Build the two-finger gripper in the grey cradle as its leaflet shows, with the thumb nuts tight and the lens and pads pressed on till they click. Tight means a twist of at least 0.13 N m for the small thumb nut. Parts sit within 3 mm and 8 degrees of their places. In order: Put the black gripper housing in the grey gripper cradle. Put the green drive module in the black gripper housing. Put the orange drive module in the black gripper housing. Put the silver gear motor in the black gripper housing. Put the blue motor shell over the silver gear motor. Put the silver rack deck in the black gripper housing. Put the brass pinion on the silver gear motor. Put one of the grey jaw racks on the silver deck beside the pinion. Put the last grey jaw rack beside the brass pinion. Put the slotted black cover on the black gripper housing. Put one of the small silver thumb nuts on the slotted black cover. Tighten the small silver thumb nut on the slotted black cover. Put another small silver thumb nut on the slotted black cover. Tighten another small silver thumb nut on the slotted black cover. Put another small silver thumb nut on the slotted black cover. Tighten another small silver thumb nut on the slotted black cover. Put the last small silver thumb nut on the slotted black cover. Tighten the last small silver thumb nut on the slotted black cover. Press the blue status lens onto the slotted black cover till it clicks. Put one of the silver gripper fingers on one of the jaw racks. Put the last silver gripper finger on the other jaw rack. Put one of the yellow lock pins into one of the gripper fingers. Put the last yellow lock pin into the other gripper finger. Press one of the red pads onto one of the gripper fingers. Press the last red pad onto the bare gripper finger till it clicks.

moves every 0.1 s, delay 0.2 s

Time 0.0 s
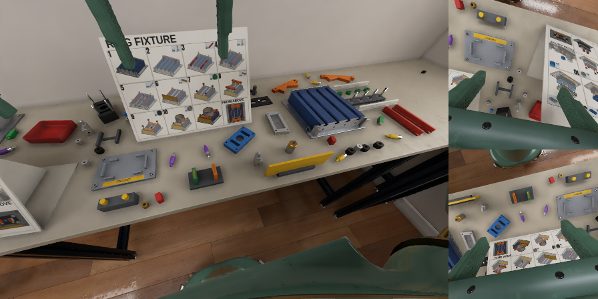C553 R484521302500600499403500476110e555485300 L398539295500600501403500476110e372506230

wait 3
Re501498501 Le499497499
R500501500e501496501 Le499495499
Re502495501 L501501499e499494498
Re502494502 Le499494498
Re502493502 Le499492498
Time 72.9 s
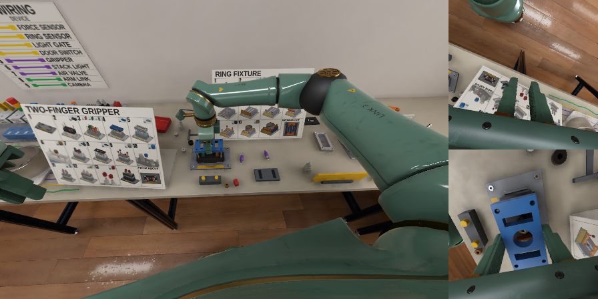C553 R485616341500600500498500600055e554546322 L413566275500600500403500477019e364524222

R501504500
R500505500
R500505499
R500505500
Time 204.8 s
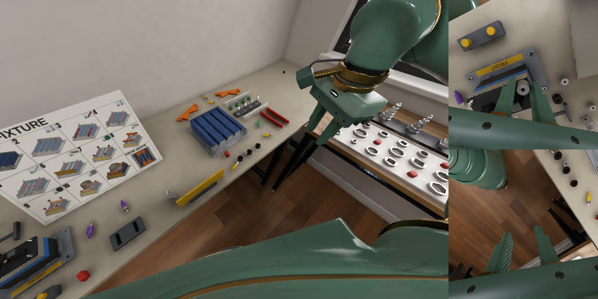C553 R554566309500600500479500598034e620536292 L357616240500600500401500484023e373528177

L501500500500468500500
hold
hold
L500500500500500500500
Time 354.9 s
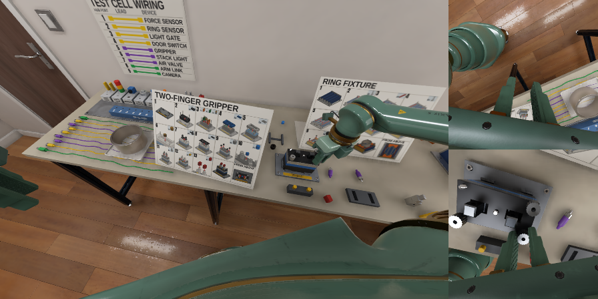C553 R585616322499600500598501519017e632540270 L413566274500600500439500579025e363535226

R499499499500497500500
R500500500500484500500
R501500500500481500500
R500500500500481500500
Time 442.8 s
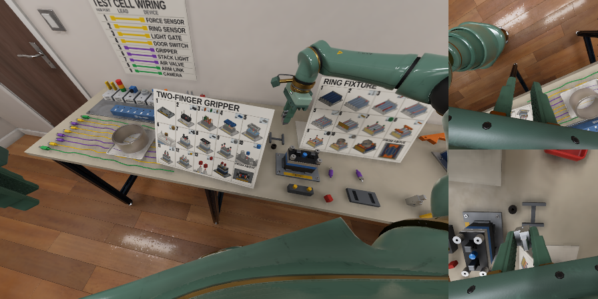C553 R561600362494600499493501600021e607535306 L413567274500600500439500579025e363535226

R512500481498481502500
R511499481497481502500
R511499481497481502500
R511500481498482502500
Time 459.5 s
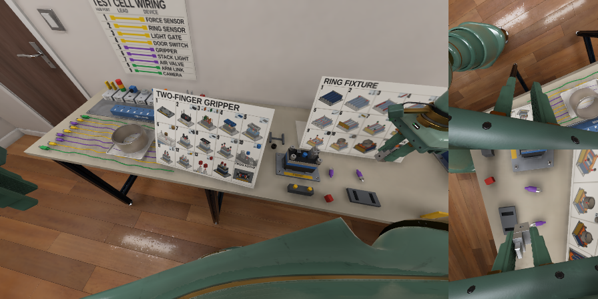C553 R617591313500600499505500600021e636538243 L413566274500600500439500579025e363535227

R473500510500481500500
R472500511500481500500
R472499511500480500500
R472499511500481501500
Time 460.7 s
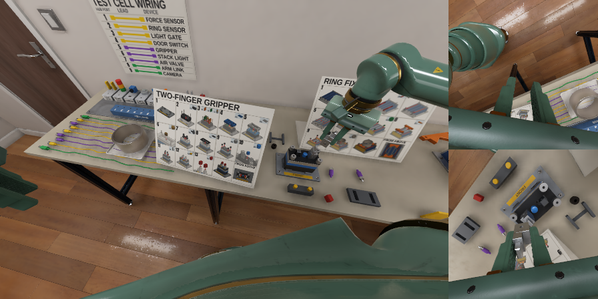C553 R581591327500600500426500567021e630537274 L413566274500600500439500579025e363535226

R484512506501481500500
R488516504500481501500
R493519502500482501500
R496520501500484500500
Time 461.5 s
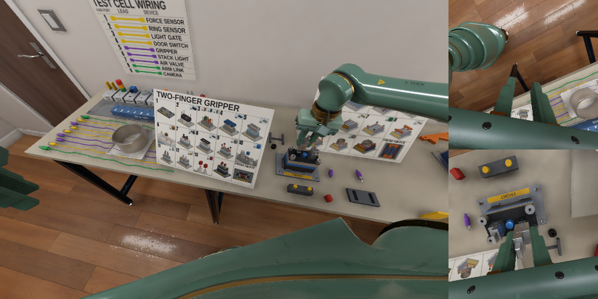C553 R569602332500600499402500521021e625539286 L413567274500600500439500579025e363535226

hold
R500506500
R501512500
R501509500
R500503499
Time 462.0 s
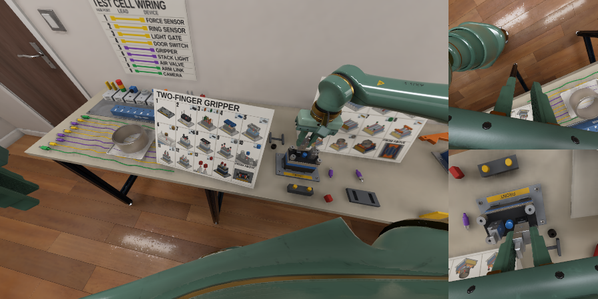C553 R569603332500600499402500521021e625539286 L413567274500600500439500579025e363535226

hold
hold
hold
R500501500
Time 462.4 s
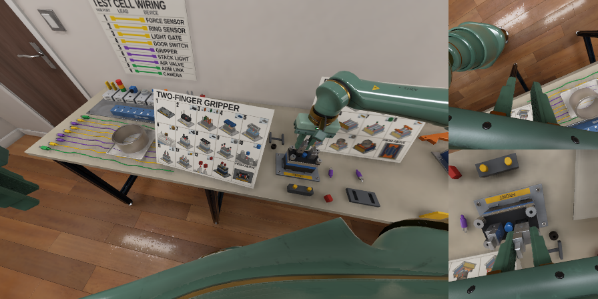C553 R569606332500600500402500521021e625540286 L413567274500600500439500579025e363535226

R500502500
R500502500
R500503500
R500504499
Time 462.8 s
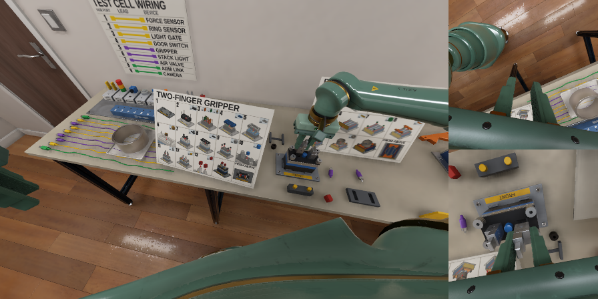C553 R569607332500600500402500521021e624540286 L413567274500600500439500579025e363535226

R501504499
R501504499
R500505500
R500505500
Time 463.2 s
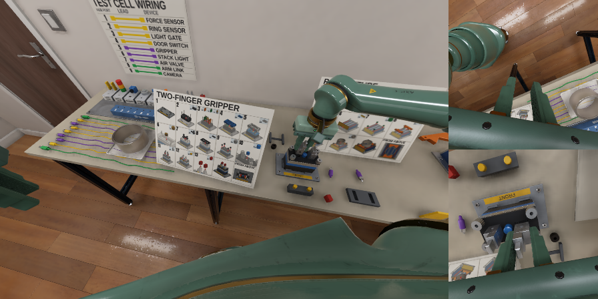C553 R569608332500600500402500521021e624540286 L413567274500600500439500579025e363535226

R500505500
R500505499
R500504499
R500504499501499500500
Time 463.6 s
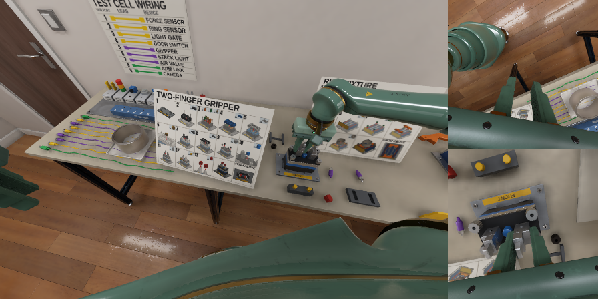C553 R569611332500600499402500521021e624541287 L413567274500600500439500579025e363535226

R500505500
R500505500500500500500
R500504500
hold
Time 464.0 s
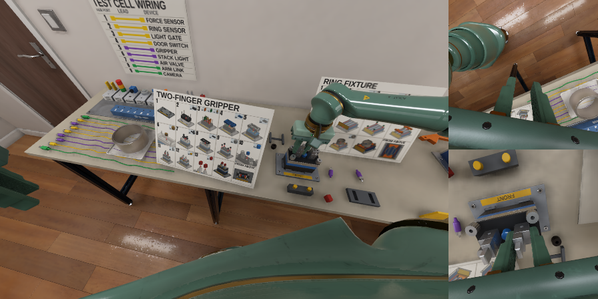C553 R569613332500600500402500520021e624541287 L413567274500600500439500579025e363535226

hold
R501503499
R502502499
R503501499
R503500499
hold
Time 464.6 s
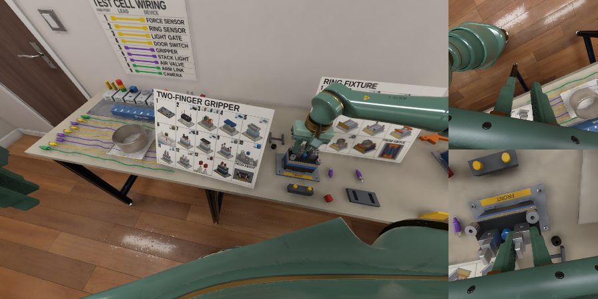C553 R570613332500600500402500520021e624541286 L413567274500600500439500579025e363535227

hold
hold
R500500499500500500514 L503505506503507500500
R500496499500500500509 L506511512505514501500
R501478500 L507514514506517501500
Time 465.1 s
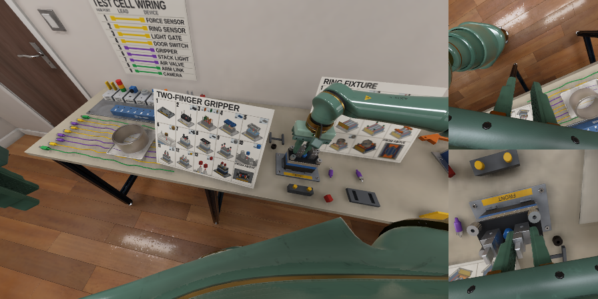C553 R570613332500600500402500521021e624541286 L413567274500600500439500579025e363535226

R500460501 L507513515506517501500
R499457500 L506512514506517501500
R498463497 L507513514506517501500
R492465487 L507513515506517501500
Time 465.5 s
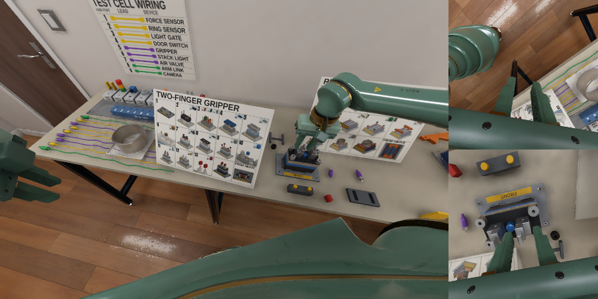C553 R570604332500600500402500520030e625539285 L415572280500600508459493591025e364540230

R484463477 L507512515507517500500
R480463471 L507512514507517500500
R479463469 L507513514506517501500
R480464470 L508513514506517501500
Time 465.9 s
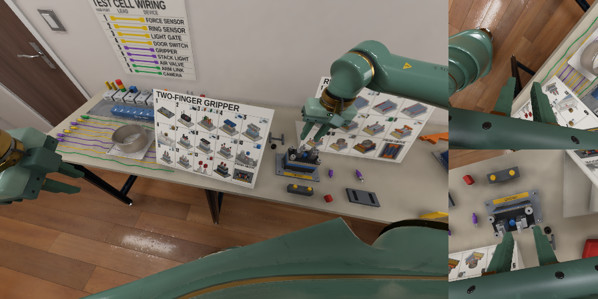C553 R567588327500600501402500520030e626536284 L418578287502599517484484597025e365547233

R481467473 L508512514507517501500e506522503
R484473477 L507512514507516501500
R488479482 L507513514506516501500
R494489490 L508512514506517501500
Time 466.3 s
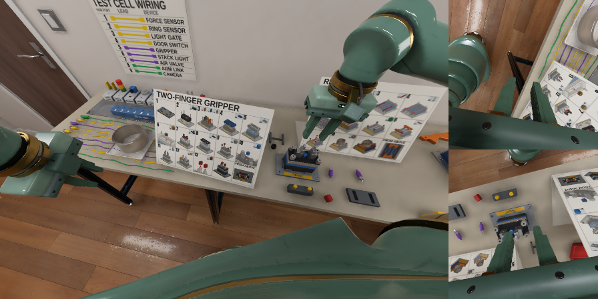C553 R558572314500600501402500520030e624532286 L422584293506597525510475596025e367556235

L508512514506517501500
R500500499 L508512514506517501500
L507511513506515500500
L504507507504509500500
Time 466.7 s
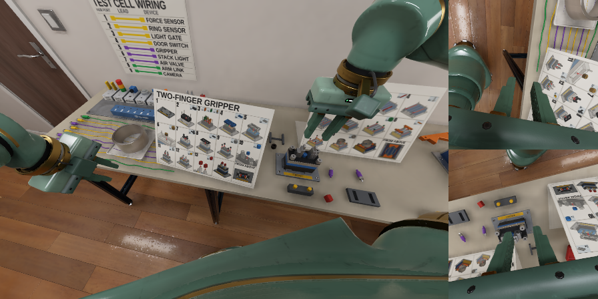C553 R555567309500600500402500520030e622529289 L425590300512594531535467588025e370565236

L502502502
hold
hold
hold
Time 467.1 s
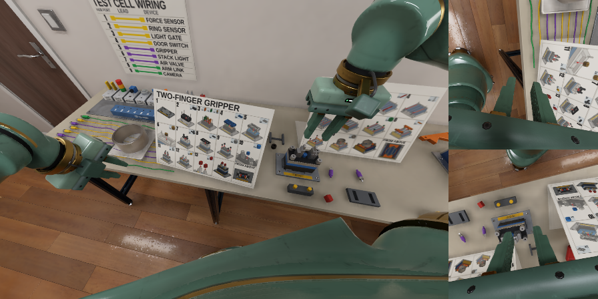C553 R555567309500600500402500520030e622529289 L427593303516593534547463580025e372570236

hold
B499499500
B498497500
B496493500
B494489500
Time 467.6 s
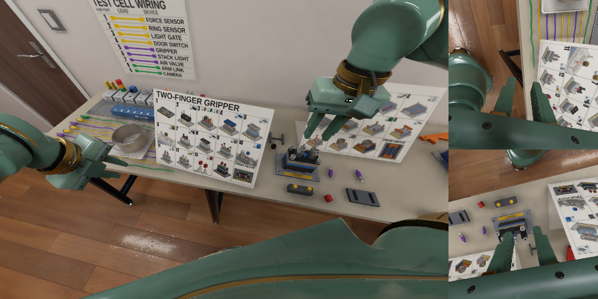C553 R555567309500600500402500520030e622529289 L427593303516593534547463580025e372570236

B492485500
B489482500
B487478499
B486475499
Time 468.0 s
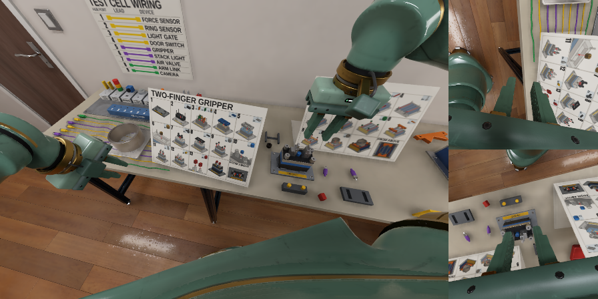C553 R555567309500600500402500520030e621529289 L427593303516593534547463580025e371570236

B484472500
B482469500
B481466500
R501499499 B479464499
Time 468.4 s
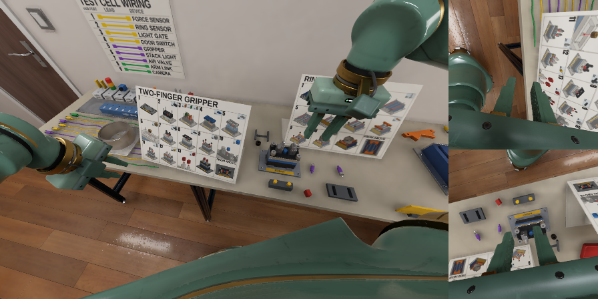C553 R555567309500600500402500520030e621529289 L427593303516593534547463580025e371570236

B478462499
B477461500
B476459500
B476458499
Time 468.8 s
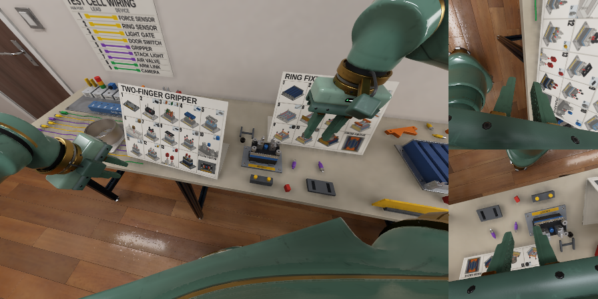C553 R555567309500600500402500520030e620529289 L427593303516593534547463580025e370570236

B475457499
B475457500
B475457500
B475457499
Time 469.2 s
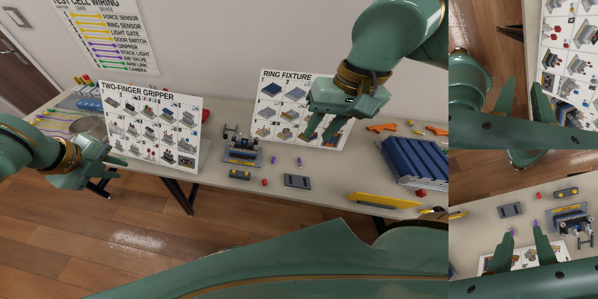C553 R555567309500600500402500520030e620529289 L427593303516593534547463580025e370570236

B475457499
B476458500
B477460500
B478462499
